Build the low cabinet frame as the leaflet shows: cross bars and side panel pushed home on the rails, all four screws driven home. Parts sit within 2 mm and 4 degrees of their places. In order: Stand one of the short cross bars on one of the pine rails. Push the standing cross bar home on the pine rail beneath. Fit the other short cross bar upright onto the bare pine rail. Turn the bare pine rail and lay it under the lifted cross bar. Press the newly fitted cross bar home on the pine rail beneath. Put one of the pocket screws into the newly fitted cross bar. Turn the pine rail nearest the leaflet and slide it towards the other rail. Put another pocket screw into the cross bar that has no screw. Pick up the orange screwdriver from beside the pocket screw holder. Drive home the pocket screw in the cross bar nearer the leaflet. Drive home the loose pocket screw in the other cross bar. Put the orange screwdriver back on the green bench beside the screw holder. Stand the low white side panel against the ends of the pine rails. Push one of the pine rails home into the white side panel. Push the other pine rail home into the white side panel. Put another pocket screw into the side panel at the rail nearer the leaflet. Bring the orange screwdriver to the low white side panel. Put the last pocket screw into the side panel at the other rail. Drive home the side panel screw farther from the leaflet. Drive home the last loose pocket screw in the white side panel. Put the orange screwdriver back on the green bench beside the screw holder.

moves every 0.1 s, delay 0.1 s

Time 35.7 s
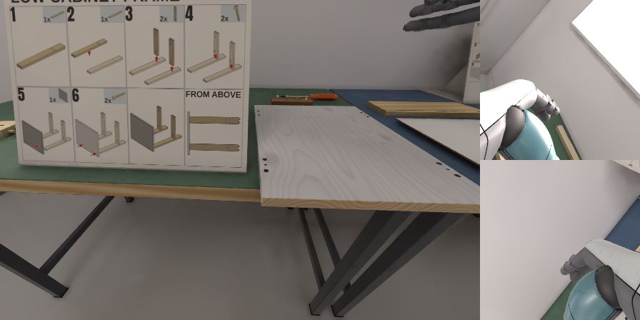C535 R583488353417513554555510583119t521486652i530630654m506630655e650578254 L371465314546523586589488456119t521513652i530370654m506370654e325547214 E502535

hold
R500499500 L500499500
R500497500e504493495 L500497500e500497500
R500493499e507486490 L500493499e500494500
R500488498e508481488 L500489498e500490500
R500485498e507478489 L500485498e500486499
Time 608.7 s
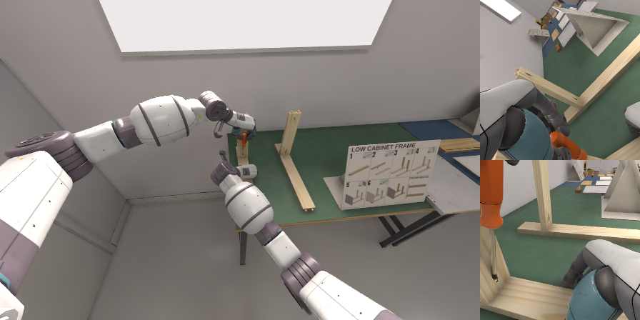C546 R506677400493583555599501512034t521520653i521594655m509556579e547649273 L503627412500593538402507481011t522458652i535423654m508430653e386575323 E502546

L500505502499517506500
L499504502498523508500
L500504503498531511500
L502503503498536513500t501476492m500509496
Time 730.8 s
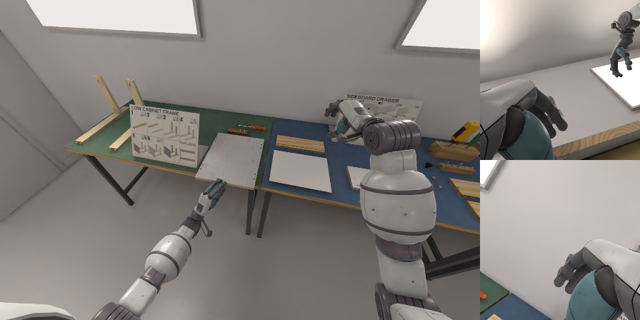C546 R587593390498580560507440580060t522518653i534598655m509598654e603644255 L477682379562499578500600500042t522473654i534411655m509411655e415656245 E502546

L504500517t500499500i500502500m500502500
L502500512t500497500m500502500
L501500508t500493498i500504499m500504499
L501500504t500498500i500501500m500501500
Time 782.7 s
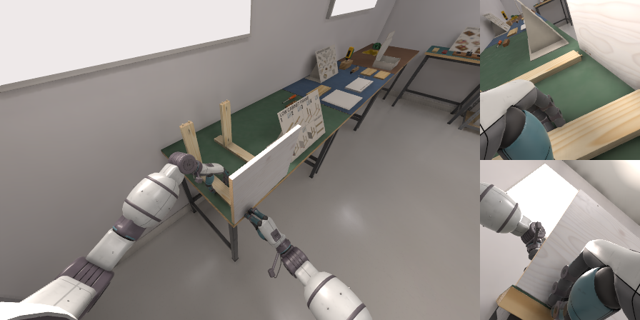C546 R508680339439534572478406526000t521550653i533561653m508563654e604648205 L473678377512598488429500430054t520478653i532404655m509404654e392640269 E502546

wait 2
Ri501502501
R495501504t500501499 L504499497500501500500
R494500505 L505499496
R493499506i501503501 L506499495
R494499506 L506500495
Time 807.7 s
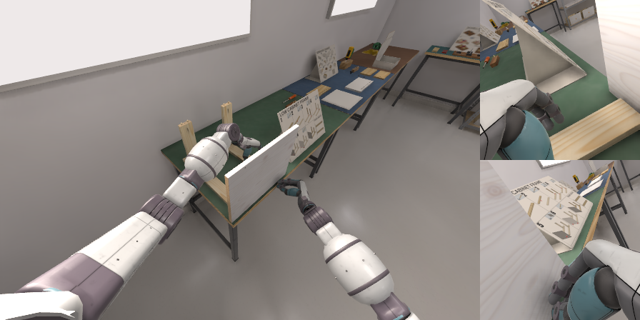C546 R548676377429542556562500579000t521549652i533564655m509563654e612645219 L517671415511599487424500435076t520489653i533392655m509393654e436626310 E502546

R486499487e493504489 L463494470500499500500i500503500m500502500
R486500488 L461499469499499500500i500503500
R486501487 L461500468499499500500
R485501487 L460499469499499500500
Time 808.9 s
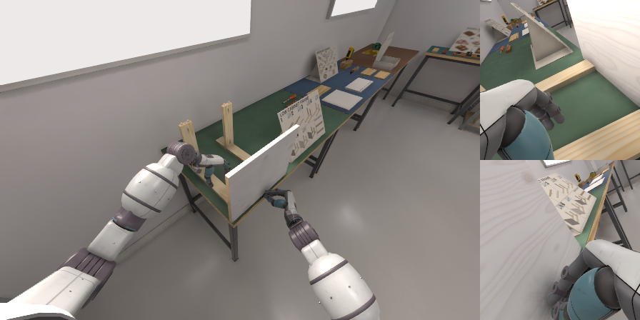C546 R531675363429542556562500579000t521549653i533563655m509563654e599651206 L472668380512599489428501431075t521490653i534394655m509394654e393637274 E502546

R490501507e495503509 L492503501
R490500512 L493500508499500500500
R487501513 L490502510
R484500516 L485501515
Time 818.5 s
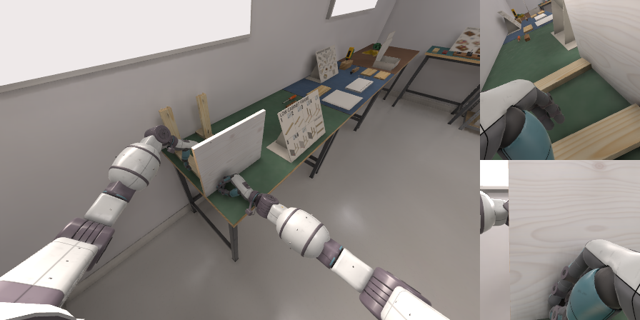C546 R474677375418553521480439577000t522545651i533561654m507554648e598644262 L441670409512599487428500431075t521490653i534394655m509394654e390625291 E502546

R534497516t500505500i500498500m500507504
R537498525t501506500i499498499m501501501
R537500531t501507499i499498498m501498499
R535500533t500504499i500502499
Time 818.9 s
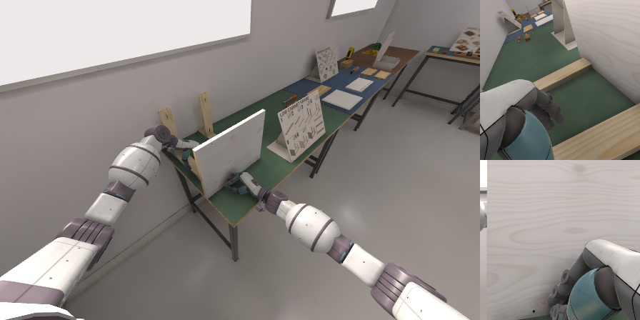C546 R486676379417553519479440577000t521547652i533559654m507565654e605639265 L441670409512599487428500431075t521490653i534394655m509394654e390625291 E502546

R535500533500500500500t500501500i501503500m501500500e504490516
R535500533
R535500533m501500500
R535499533t501505499i499498499m500497499
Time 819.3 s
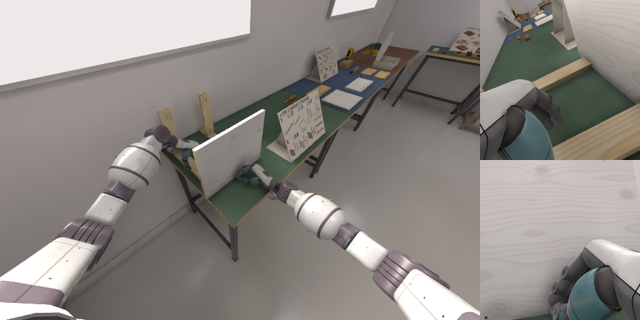C546 R500676392417553519479440577000t521549652i533563654m508564654e608634271 L441670409512598487428500431075t521490653i534394655m509394654e390625291 E502546

R534500533t502511497i498495498m500495498
R534501533t502512496i498494498m500494497
R530501534t501504499i500498499m500498499
R524502535t500498500i501500500m500501500
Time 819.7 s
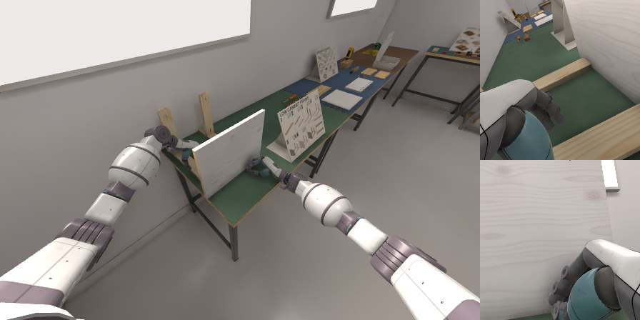C546 R514676406417553518479440577000t521551651i533563654m508562653e607629280 L441670409512599487428500431075t521490653i534394655m509394654e390625291 E502546

R513502529
R501502519
R494501509
R491500506
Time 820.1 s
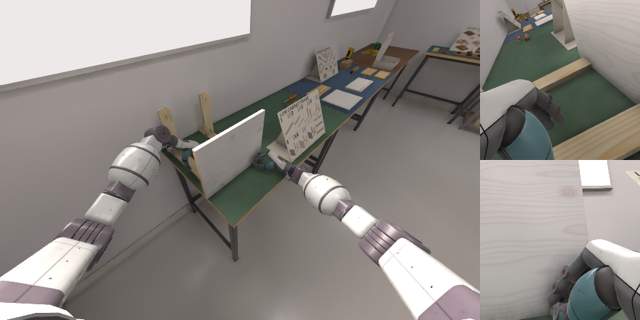C546 R520677417417553518479440577000t521548652i534563654m508560652e602626289 L441670409512599487428500431075t521490653i534394655m509394654e390625291 E502546

R489501507
R487502507t500502500
R487503507
R486503507i500501501
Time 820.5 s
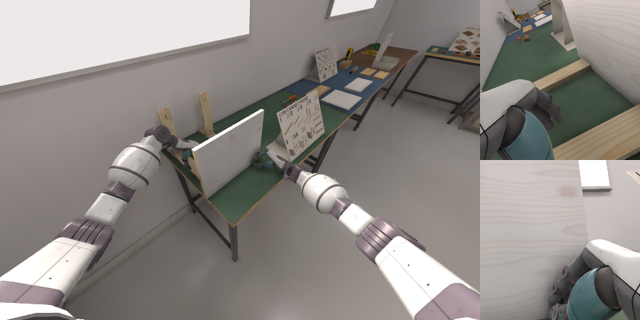C546 R519676419417553520480440577000t522546652i533561653m508555649e600626291 L440670410512599488428500431075t521490653i534394655m509394654e389625292 E502546

R485504507t500503499i500502501
R484504507
R484505507m501511506
hold
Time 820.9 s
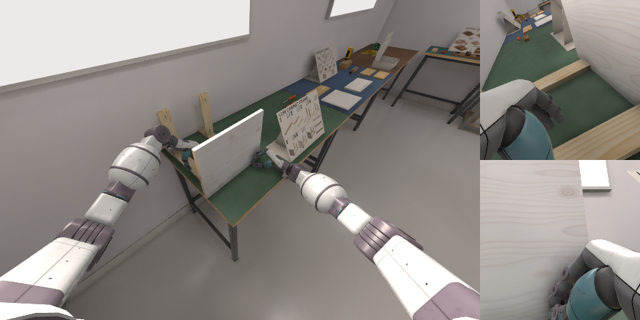C546 R518676420417553520480439577000t522545653i532558653m507552648e599626292 L440670410512599488428500431075t521490653i534394655m509394654e389625292 E502546

R485505506
hold
hold
R489505503
R494504500
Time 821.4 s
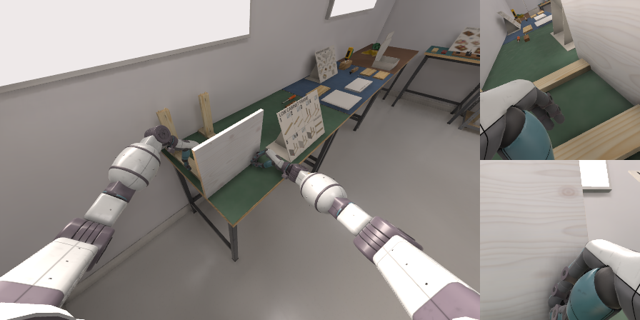C546 R518676421418553521481439577000t522544653i532558652m507552647e599626292 L440670410512599488428500431075t521490653i534394655m509394654e389625292 E502546

R498504498t500504499m500512506
R500503494
R497501483
R490499471
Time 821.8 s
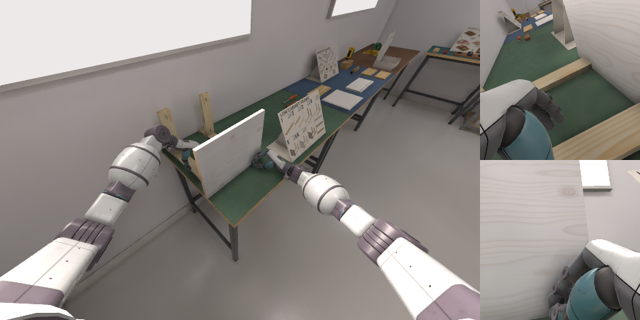C546 R520677418418553520480440577000t522547652i533562654m507559651e602626289 L441670409512598487428500431075t521490653i534394655m509394654e390625291 E502546

R480498463t501506498i499498499m500501501
R473498462t502517494i498493497m500493497
R468499463t504526488i497488494m499488493
R466500464t503519492i498490496m500492496
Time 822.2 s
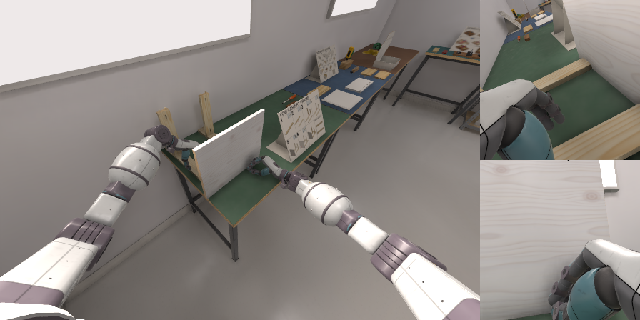C546 R511676404418553519479440577000t522551651i533562654m507561653e608629280 L441670409512598487428500431075t521490653i534394655m509394654e390625291 E502546

R466501464t502510496i499494498m501497499
R467501464t501501499i500498499m502502501
R467500464t500495501i500501500m501504502
R467500464m500504502
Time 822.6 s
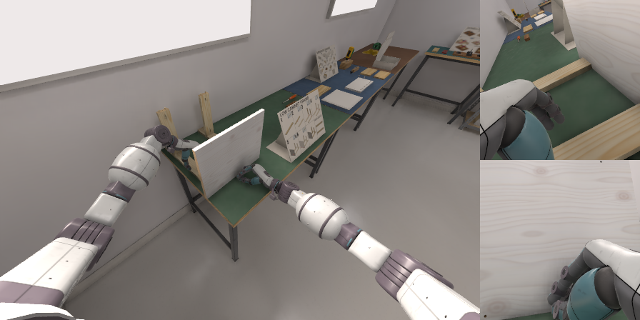C546 R498676389418553519479440577000t522551650i534563654m508560652e609634270 L441670409512598487428500431075t521490653i534394655m509394654e390625291 E502546

R466500465
R466501466
R465501473t501510497i499495498m500495497
R467503481t499492502i500501501m501501501
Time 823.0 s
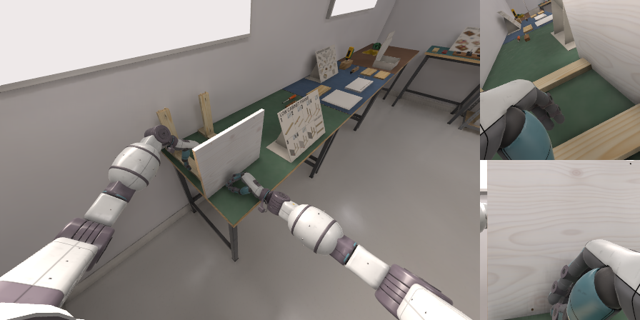C546 R484676375417553519479440577000t522548651i534564654m508564654e607639263 L441670409512598487428500431075t521490653i534394655m509394654e390625291 E502546

R476502493t499495502m501502501
R486501502t500495502
R492500507t500500501
R491501508t500502500
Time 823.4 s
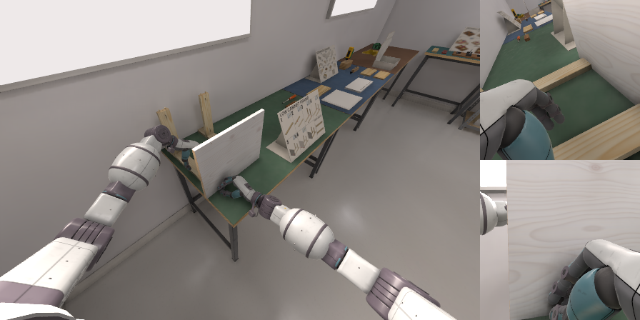C546 R476677373417553519479440577000t521544653i534565655m508560653e602642261 L441670409512599487428500431075t521490653i534394655m509394654e390625291 E502546

R490502508t500503500
R489503509t500504500m501506503
R488503510i500501500
R488504511t500505499
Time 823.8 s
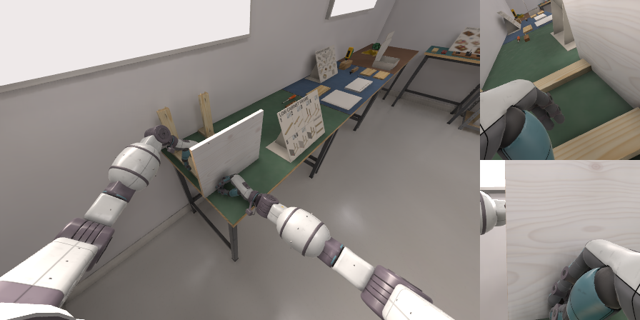C546 R473676375417552520480439577000t522545654i533561654m508555650e599643264 L440670410512599488428500431075t521490653i534394655m509394654e390625292 E502546

R487505511t500503499i501503501m501510505
R486506512t500505498i501503501m501511505
R485506512
R484507512
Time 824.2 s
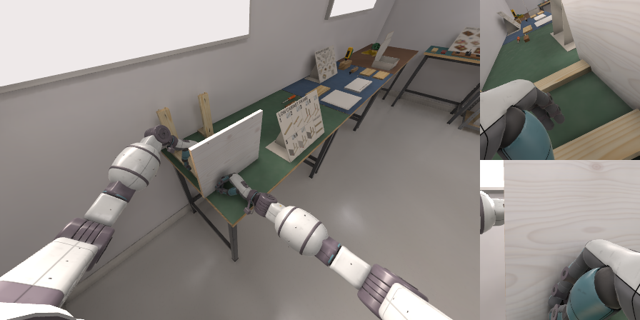C545 R472676377417552521480439577000t522543654i532557652m507549646e596644265 L440669410511599488428500431075t521490653i534394655m509394654e389625293 E502546

R484507512
hold
Ri502507503
hold
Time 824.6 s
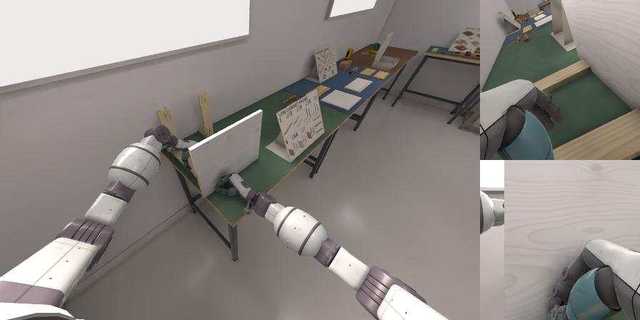C545 R471675377417552522482438576000t522543654i532556651m507548646e595644264 L440669410511599488428500431075t521490653i534394655m509394654e389625293 E502546

hold
R490507508t499506498 L495494502503496501500t500497500i500503500m500503500
R496507504i502508503 L492482500507492502500t500494500i500507500m500507500
R501506500 L487466497512487502500t500491500i500510500m500510500
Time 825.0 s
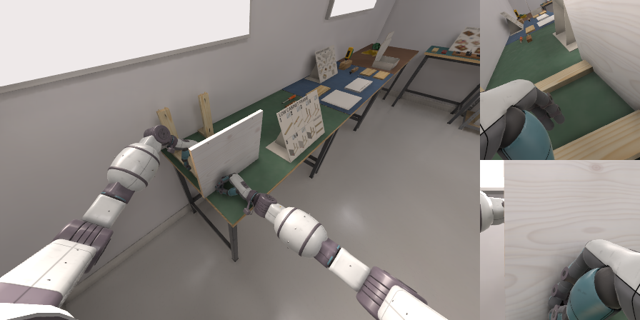C546 R472676376417552521481438577000t522543654i532557652m507549646e595644263 L440667409511599491431501428073t521489653i534396655m509395655e388625291 E502546

R506504497 L486457495515484502500t500489500i500511500m500511500
R512498491499499499500 L486450494516483501500t500490500i500511500m500511500e482508467
R518489486501500498500 L487448493515483500500t500490500i500511500m500511500e488508472
R522473485504504493500 L487447492513483499500t500491500i500511500m500512500
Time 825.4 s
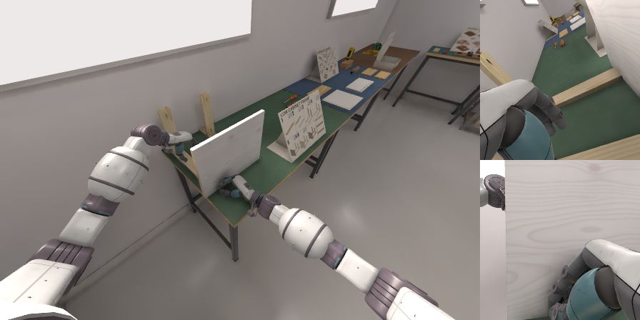C546 R477676372418553520480440577000t522547652i534563654m508561653e601643261 L435649408509599513447515416048t521477653i534409655m509408655e381628278 E502546

R523460489507507488500t500505498i499498499m500499499 L487448492512483498500t500490500i500511500m500512500
R518448496508509485500t500498500i500505501m500506501e542468511 L486447494510483497500t500490500i500506500m500507500
R514446502507509483500t500484501i501515501m501520502e541458529 L486449495509483497500t500490500i500506500m500505500
R512443508504508483500t500474502i501525501m501526502e536452540 L486449496507483496500t500496500i500504500m500503500
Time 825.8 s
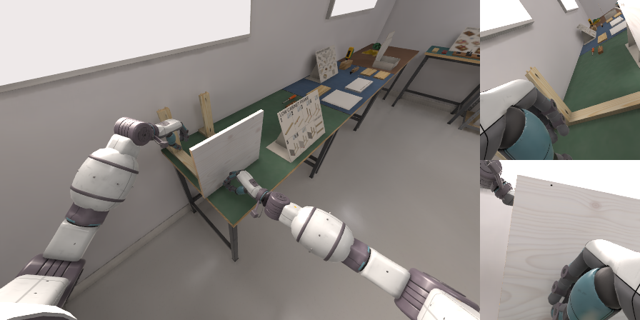C546 R485659369430563533477436573000t521548652i533565654m509565653e615635260 L429627406507595530469531410025t521466654i534420655m509421655e378630271 E502546

R512445508500506483500i500520500m500518500e529449543 L487450496506483496500t500496500
R511444509497504483500i499516499m500513499e522449544 L487447497505483496500t500496499i500503499m500503499
R511444509495502483500i499508500e514453541 L487447496504483496500t500498500i500501500m500501500
R510445509492500483500t500499500m500505500e507458540 L487449496502483495500
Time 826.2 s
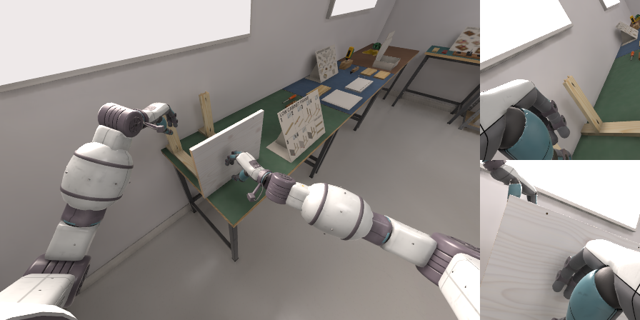C546 R490638373450577539470442576045t521524653i533589654m509589654e627616275 L424606404504592539493540409015t522460653i534425654m509424654e381631272 E502546

R509444511490498483500e500462539 L487447497502483495500i500499500
R508444514487495483500e491466542 L487447497501483494500
R506444517485493483500e482471543 L487448497500484494500
R503447523484490484500e475467549 L489457497499486495500
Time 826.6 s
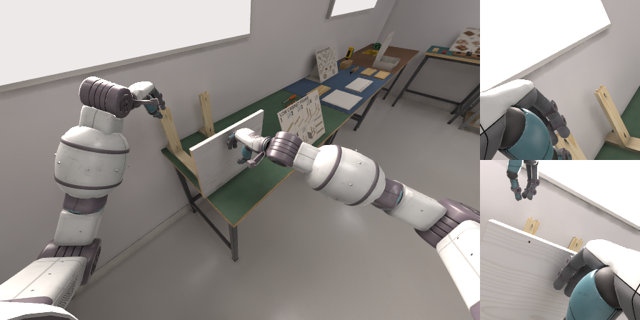C546 R495617377469591525455462581049t521523653i533592655m509592654e628601291 L418585403502590543517542411016t521460654i534424654m509424655e385629281 E502546

R498449528483488486500e470456554 L491466498499489496500
R491459538482487490500 L495483499499494497500
R485467544482487494500
R482481541485489498500
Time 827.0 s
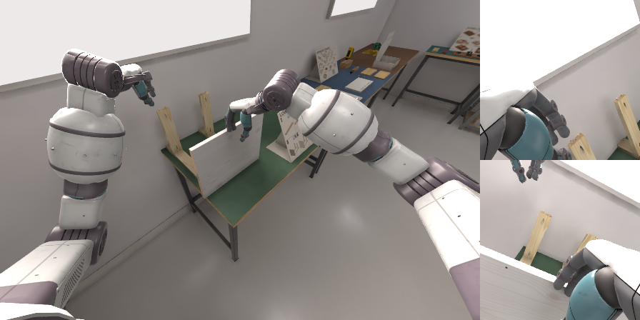C546 R495599388484599499438490578049t521523653i533592655m509592654e616586310 L416573402502591542531540413016t521460654i534424654m509424655e388623291 E502546

R484491532490492500500
R491498518 L500499500
R497498506499499501500
hold
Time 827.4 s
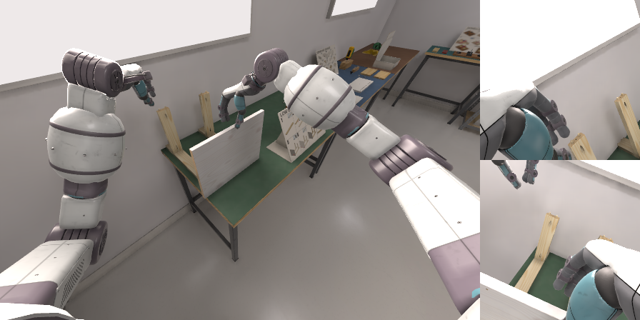C546 R490595398486598485430501572049t521523653i533592655m509592654e603579322 L416574402502591542530540413016t521460654i534424654m509424655e388623291 E502546

hold
hold
hold
R499501501
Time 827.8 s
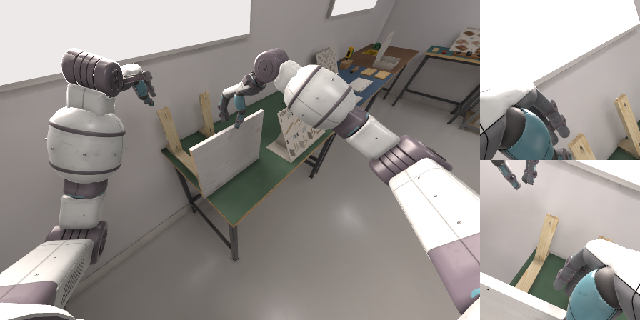C546 R490595398485598485430500572049t521523653i533592655m509592654e602579322 L416573402502591542530540413016t521460654i534424654m509424655e388623291 E502546

R499501501 L500500501
hold
hold
R500501500
hold
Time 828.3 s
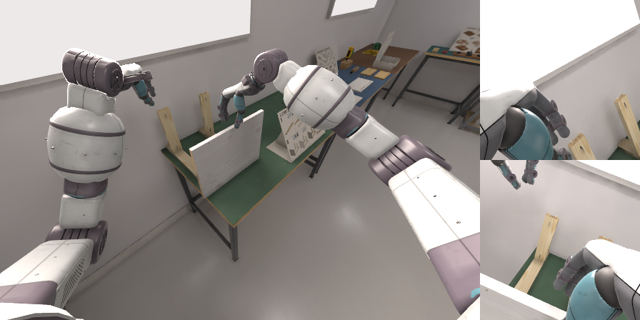C546 R489595399485598485430500572049t521523653i533592655m509592654e602579322 L416573402502591542530540413016t521460654i534424654m509424655e388623291 E502546

hold
R500511499t500505500i500496500m500497501
R501521498501500499500t500507500i500494500m500496501
R501529498m500495500
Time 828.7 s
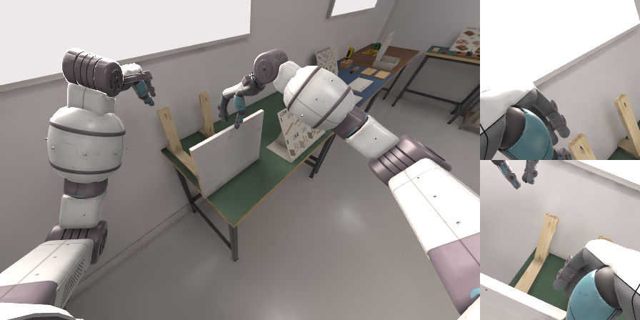C546 R489596399485598486430500572048t521524653i533592655m509592654e602579322 L416573402502591542530540413016t521460654i534424654m509424655e388623291 E502546

R501524500t500501500i500499500m500499500
R500520500t500505499i500497499m500496499
R500515500t500501500i500498500m500498500
R500508500t500502499m500498499 L500500500
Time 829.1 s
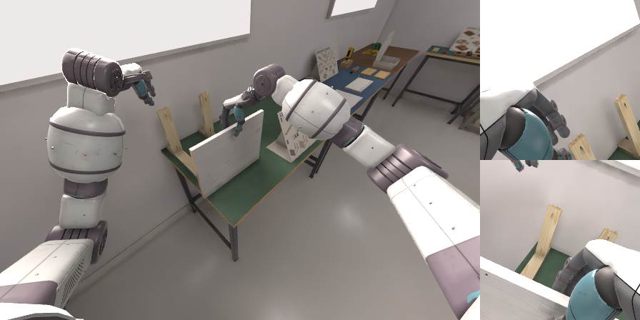C546 R490607398486598486430500572038t522529653i533587655m509588655e603584320 L416573402502591542530540413016t521460654i534424654m509424655e388623291 E502546

Rt500506499i500496500m500497499
Rt500499500i501500500m500499500
Rt500499501i500498500
Rt500500501i500496500m500497501
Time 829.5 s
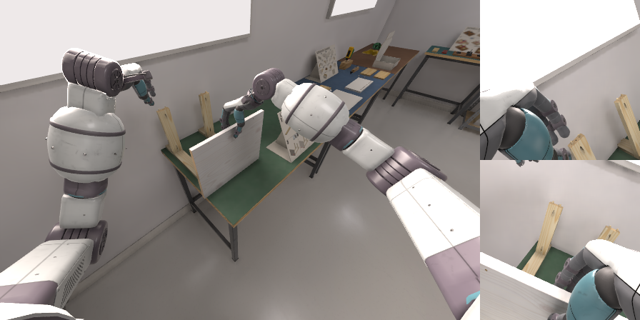C546 R490609398486598486430500572030t522533653i534584655m509585654e603586319 L416573402502591542530540413016t521460654i534424654m509424655e388623292 E502546

Rt500503500i500495500m500496500
Rt500505500i500495500m500495500
Rt500505500i500495500m500495500
Ri500495500m500495500
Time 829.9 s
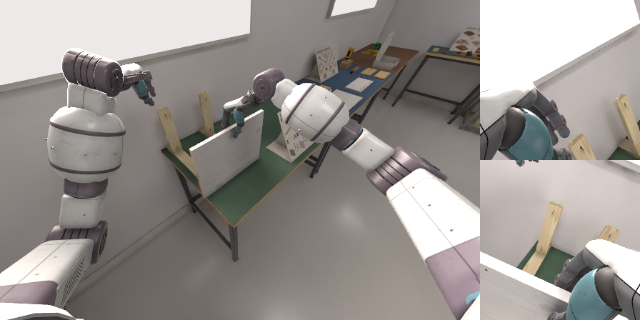C546 R490609398486598486430500572024t522535653i534579655m509581654e603586319 L416573402502591542530540413016t521460654i534424654m509424655e388623291 E502546

Rt500504500i500494500m500495500
Rt500504500i500499500m500495500
Rt499505500m500499500
Rt499500500i500497499m500499500
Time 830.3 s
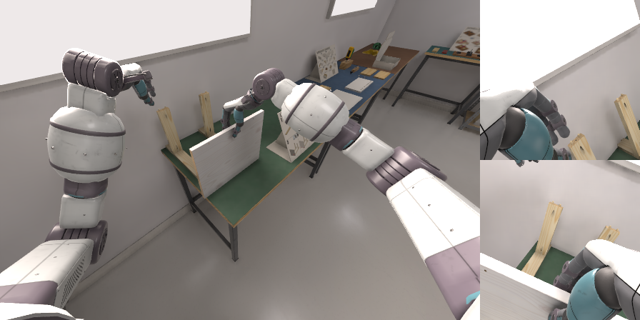C546 R490609398486598486430500572016t522540653i534576655m509576655e603585319 L416574402502591542530540413016t521460654i534424654m509424655e388623291 E502546

Rt501510496i499491497m499494497
Rt502521493i498485496m499488495
Rt503529489i497482494m499485493
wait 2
R501498499
R500496499
R500494500
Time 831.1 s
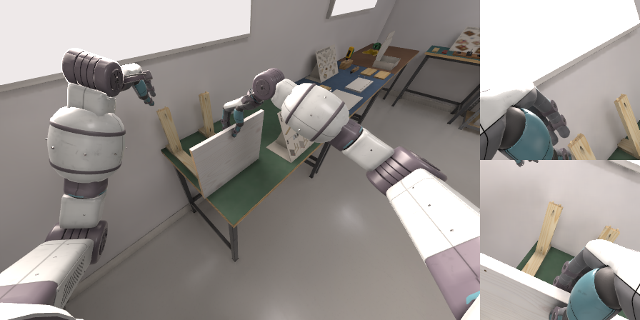C546 R490609398486598486431500572012t522542653i534574655m509574654e603586319 L416574402502591542530540413016t521460654i534424654m509424655e388623291 E502546

R500493500
R501492499
hold
hold
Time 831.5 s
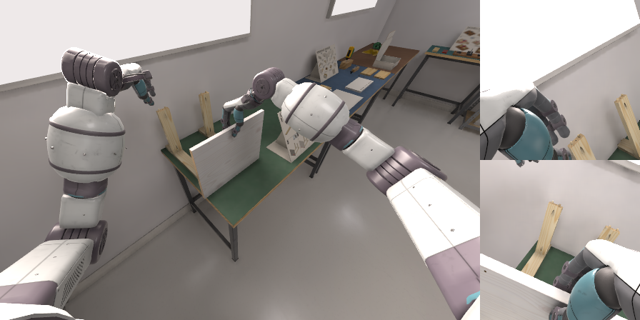C546 R490608398486598486431500572012t521541653i534574655m509574654e603585319 L416573402502591542530540413016t521460654i534424654m509424655e388623291 E502546

hold
hold
R502495496
R506494493
R511494487e514495494
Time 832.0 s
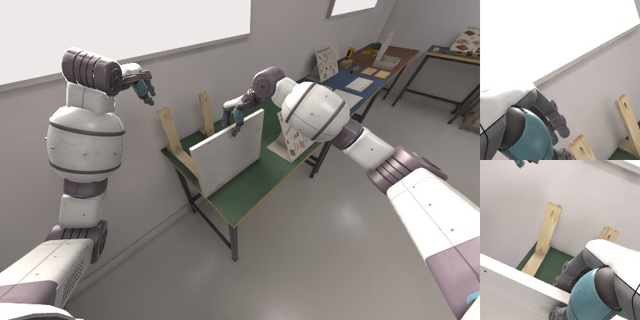C546 R490608397486598486431500572012t521541653i534574655m509574654e603585319 L416573402502591542530540413016t521460654i534424654m509424655e388623291 E502546

R516490483t504529489
R521490476
R525493472
R528497468
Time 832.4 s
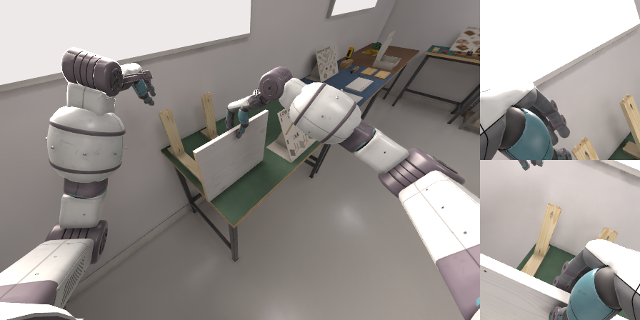C546 R495606392486598487431500572012t521542653i534574655m509574654e610584315 L416573402502591542530540413016t521460654i534424654m509424655e388623291 E502546

R530495467
R530494466
R530495466
R528496467
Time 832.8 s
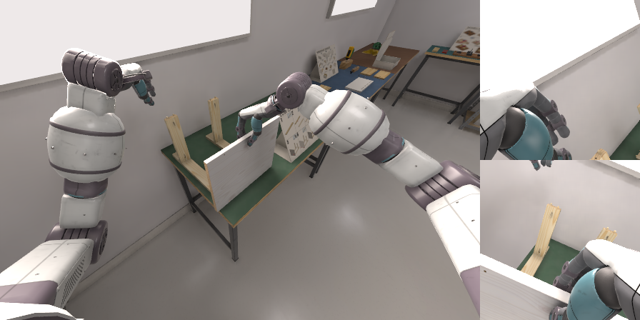C546 R507606379486598487431499572012t521541653i534574655m509574654e623585305 L416574402502591542530540413016t521460654i534424654m509424655e388623291 E502546

R527496470
R523495474
R519496478
R514495483
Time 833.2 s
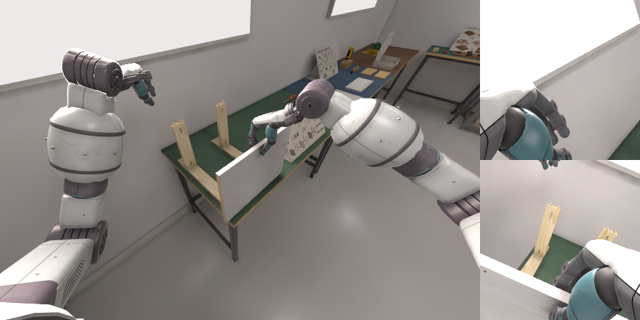C546 R517606367486598487431500572012t521541653i534573655m509574654e635585294 L416574402502591542530540413016t521460654i534424654m509424655e388623291 E502546

R511496488
R507497492e508495493
R504498496e505496497
R502498498e502498499
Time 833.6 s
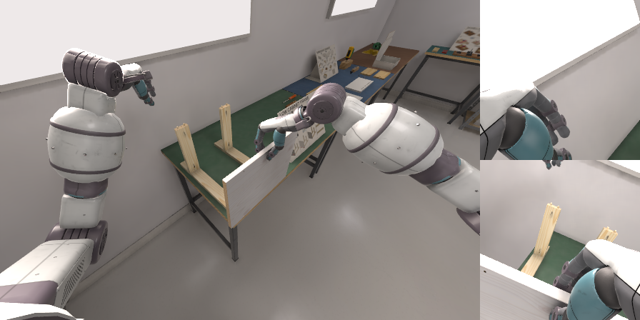C546 R522606361486598486431500572012t521541653i534574655m509574654e640584288 L416574402502591542530540413016t521460654i534424654m509424655e388623291 E502546

R501499499
R500499499 L500499499
R500500499
hold
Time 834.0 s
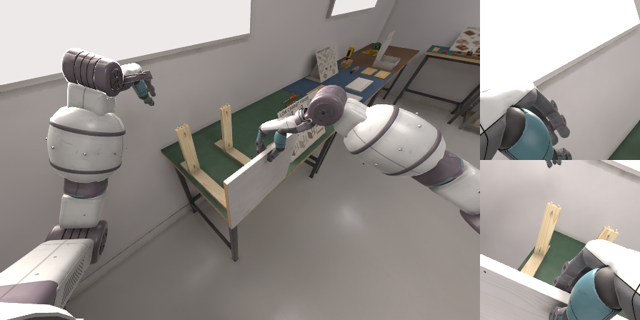C546 R523608361486598486430500572012t521541653i534573655m509574654e640584288 L416574402502591542530540413016t521460654i534424654m509424655e388623291 E502546

R499497500
Rt505529488
hold
R500496500
